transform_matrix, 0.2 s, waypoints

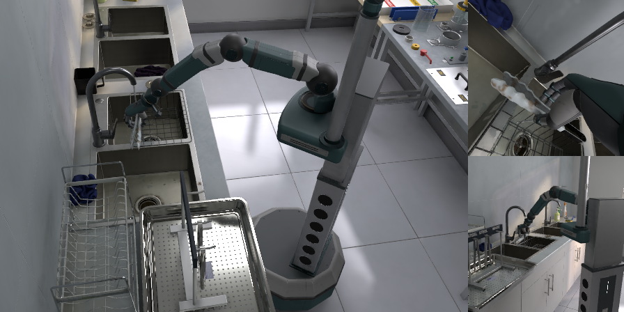R 740 237 83, 6 -13 -99, 87 49 -2, 26, tips 15 25 125, 24 68 125, 6 65 126. Base. Camera -214 1374 1376, 28 -65 -71, -89 -45 7
matrix: -0.492 0.869 0.055 0.740 0.859 0.495 -0.133 0.237 -0.143 -0.018 -0.990 0.083; gripper: 0.026; thumb: 0.015 0.025 0.125; index: 0.024 0.068 0.125; middle: 0.006 0.065 0.126
base: 0.000 0.000 0.000

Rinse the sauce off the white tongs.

matrix: -0.430 0.902 0.032 0.741 0.898 0.431 -0.083 0.244 -0.089 -0.007 -0.996 0.077; gripper: 0.011; thumb: 0.015 0.028 0.125; middle: 0.006 0.062 0.125
